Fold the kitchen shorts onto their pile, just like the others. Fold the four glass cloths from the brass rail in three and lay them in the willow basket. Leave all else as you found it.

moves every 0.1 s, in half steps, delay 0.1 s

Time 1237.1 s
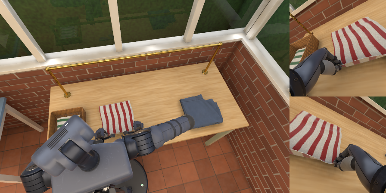C560 R489812354481598500500500600000t513540625i521548625m504550626r488547622l473549610e568725335 L435812342518598508542500409000t516458624i524449626m504452626r488453621l472451609e358756297

R503502490t503495499i501513502m500514500r499516501l497517501 L503502490t500508499i498491500m500490498r499486501l497484502
R503502490t502481500i500522502m500520501r499527502l498523501 L501500490t499521500i497479500m500479501r499476501l500476500
R503500490t503478500i500522500m500516500r500518500l501521499 L501500490t500524501i498478499m501477500r500482500
R505500487500498500500i500517499m500513499r501508498 L501500488500502500500t500517501m500483500r501490499l502489499
R507500487500494498500t500493499i500508499m500506499r501504498l502506499 L498500486498506500500t500506500i499494499m500493499r501494499l501495499
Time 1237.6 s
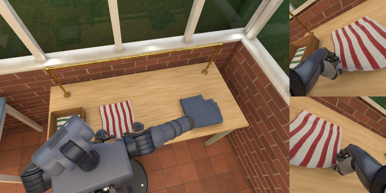C560 R490813351481598500499500600035t515521625i521571626m504570625r487571622l472574609e569725334 L436813339518598508541500409037t515479624i521427625m504428625r487430622l472426609e358757296

R509500489498492498500t500499500i500503500 L496500484496508500500i500499500
R511500491494488499500l500501500 L494500487494512501500
R515500492494486497500 L490500487494514501500
R518498496493484495500i500499500 L484498488492516501500
R520496498491480495500 L483496490490520499500
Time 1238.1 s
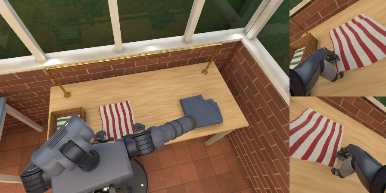C560 R493813348483598494490504599039t515520625i521574626m504574625r487574621l473576609e572720333 L434813335517598502532496405039t515480624i521426625m504426625r488426621l472424609e353754295

R522494501489478495500 L479494490488524499500e461466511
R523490503489478495500 L477490495488524499500
R517482506494482497500 L482482498492516501500
R509472507496488498500 L488472503496510500500
R506462513496490498500 L491462509494512501500
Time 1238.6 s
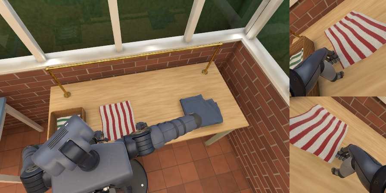C560 R498810349489598484472512595039t515520625i521574626m504574625r487574621l473576609e576710332 L429809333516598490515488402039t515480624i521426625m504426625r488426621l472424609e345747298

R504458520494488497500 L488458516494514501500
R497466529496488497500 L489468526496510500500e485468524
R490482535500492498500 L492482535498506502500e495474525
R483496542504498500500 L498494547502502502500e507486523
R476502549508502499500 L501502556506498503500e515496522
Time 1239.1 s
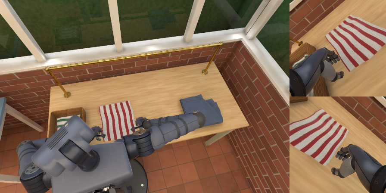C560 R498802356493598481464515592039t515520625i521574626m504574625r487574621l473576609e576706333 L426802340514598486506485401039t515480624i521426625m504426625r488426621l472424609e343740303

R467504556510504499500e476528533 L504504564508496503500e521500528
R463504561510506501500 L506504568508496503500
R461506559510506501500 L506506568509494505500
R462508553510506499500 L508508564511494505500
R467510544514506500500 L511510555513494507500
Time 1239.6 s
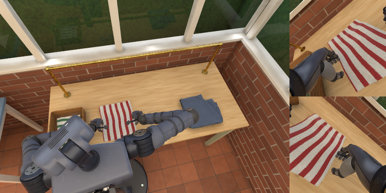C560 R487804372493599490469507595039t515520625i521574626m504574625r487574621l473576609e569715342 L428803359511599495511493401039t515480624i521426625m504426625r488426621l472424609e350740310

R472512534516508500500 L511514543515492506500
R479514523514508500500 L510514529513492505500e526510513
R484510516510504501500 L506510519509496505500
R493506509506502499500 L501504512506498503500
L500502504
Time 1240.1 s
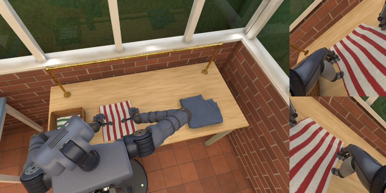C560 R482806379492600501473497596039t515520625i521574626m504574625r487574621l473576609e564722345 L430806367506600504516503401039t515480624i521426625m504426625r488426621l472424609e356743313

hold
hold
hold
hold
R498504500 L500504498
R498508500500498500500 L499508494500498500500
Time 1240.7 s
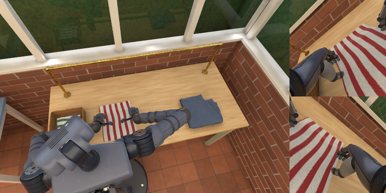C560 R482807379493600501474497596039t515520625i521574626m504574625r487574621l473576609e564722345 L430807367506600505516504401039t515480624i521426625m504426625r488426621l472424609e356743313

R498514500 L499514492
R500518500500498500500 L501518490500496500500
R500522500500496500500 L501522492
R500526500500496500500 L501526494500496500500
R500524500 L500526496
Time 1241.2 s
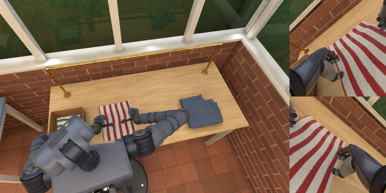C560 R482811379492600501471497596039t515520625i521574626m504574625r487574621l473576609e563724345 L430811365506600505519504402039t515480624i521426625m504426625r488426621l472424609e357746311

R500522500 L500522498
R498516500e493504505 L500516500
R498510500 L500510500
R500506500 L500504500
hold
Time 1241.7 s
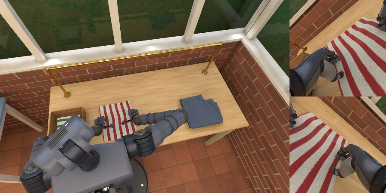C560 R482816379492600501471497596039t515520624i521574626m504574625r487574621l473576609e561726345 L430816365506600505520504402039t515480624i521426625m504426625r488426621l472424609e358747310

L500502500
Rt500499500
Rt500504500i500495500m500496500r500496500l500496500 Lt500496500i500504500m500504500r500504500l500505500
R500504502i500494500m500495500r500495500l500495500 Lt500495500m500505500l500506500
Rt500505500i500494500r500495500l500495500 L498502502i500505500r500505500l500506500
R501504506t500505500i500494500m500495500r500495500l500495500 L499504506502500500500t500496500i500504500m500505500r500504500l500505500
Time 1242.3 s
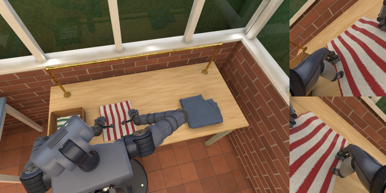C560 R482816379492600501471497596032t515522624i521569626m504570625r487570621l473572609e561726345 L430816365506600505520503402032t515477624i521430625m504430625r488429621l472429609e358747310

R499504508i500494500m500495500r500495500l500495500 L497502508t500496500i500505500m500505500r500504500l500505500
R499504508502500500500t499505500i500493500m500495500r500495500l500495500 L497502508i500505500r500504500l500505500
R499504508t499505500i500493500m500495500r500495500l500495500 L497504508502500502500t500496500i500505500m500505500r500504500l501505500
R499504508502500502500t500505500i500493500m500495500r500495500l500495500 L499504508t500496500i500505500m500505500r500504500l501505500
R499504508t500506500i500493500m500495500r500495500l500495500 L499504508t500495500i500505500m500505500r500504500l500505500
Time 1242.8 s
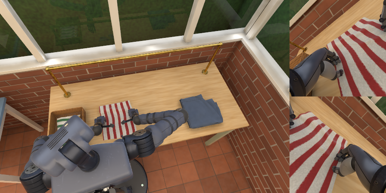C560 R481816381492600502471496596017t515528625i521558626m504562625r487562622l472564609e561726346 L429816367506600506519505402020t515473624i521438625m504438625r488436621l473437609e359747310

R499504506502500500500t500506500i500493500m500495500r500495500l500495500 L497504508504498500500t500495500i500505500m500505500r500504500l500504500
R497504508504500500500t500506500i500492499m500495500r500495500l500495500 L497504508t500495500i500505500m500505500r500504500l500504500
R497504508t500507500i500491498m500495500r500495500l500495500 L497504506504500502500t500495500i500505500m500505500r500505500l500504500
R499506506504500502500t500507499m500495500r500495500l500495500 L497504506504500502500t500495500i500505500m500505500r500505500l500504500
R499506506504500502500t499507499m500495500r500495500l500494500 L499504506504500502500t500495500i500505500m500505500r500505500l500504500e500498504
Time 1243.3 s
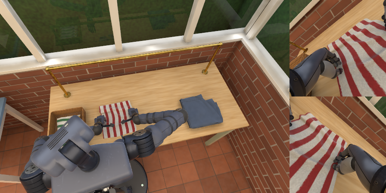C560 R481816382492600504471494595003t516534625i521548625m504555626r487555622l472557609e560727346 L429816368506599509520508402007t515466624i521444626m504444625r488442621l472443609e359748310

R499506506504500502500t499507500m500495500r500495500l500494500 L497504508504500502500t500495500i500506500m500505500r500505500l500505500
R499504506504500502500t499506500m500494500r500495500l501494500 L497504508504500502500t500495500i500506499m500506500r500505500l500505500
R500506504504500502500t500507500m500495500r500495500 Lt500494500i500506499m500506500r500505500l500505500
Rt500509498r500497500 Lt500497499i499502499m500502499r500506500
Rm500497498 Lt501487496i499506498m501504498r500504500
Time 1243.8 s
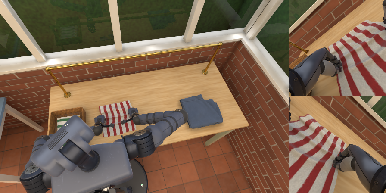C560 R480815383490599508471490595000t515538626i522549625m504549626r487548622l473549610e560727345 L429815370505599512520511403000t515463626i522451625m504450627r487450622l472450609e359747311

Rt501518493i499493497m500495497 Lt502478492i499509496m501508496
Rt502525490i498488495m501493496 Lt503473489i499511495m501509496
R502506502t502527488i498486494m501492496
Rt502525489
hold
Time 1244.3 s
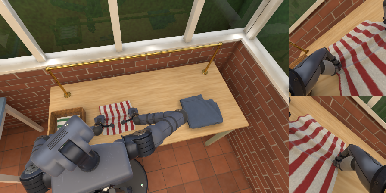C560 R480816384490599508471490595000t515542625i520550625m504549626r487547622l473549609e560728345 L429815370505599512520511403000t511459624i517452625m504451626r487453622l472451609e359747311

hold
hold
R502502502 L498500500
R502496502 L498496500
R502490502 L498490502498500500500
R500482500 L500482500
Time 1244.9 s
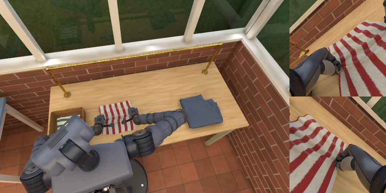C560 R481815384490599507471490595000t515542625i520550625m503549626r487547622l473549609e561727345 L429815370505599511520510402000t511458624i517452625m504451626r487453622l472451609e358747311

R500474498498500498500 L500474500498500500500
R500472498 L500472500
R500472500498500498500 L500472500498500498500
R498474502498500500500 L500474500498500498500e493486509
R498476502498500500500 L500476500498500500500t505492498i503502499m500501498r500496500l500496500
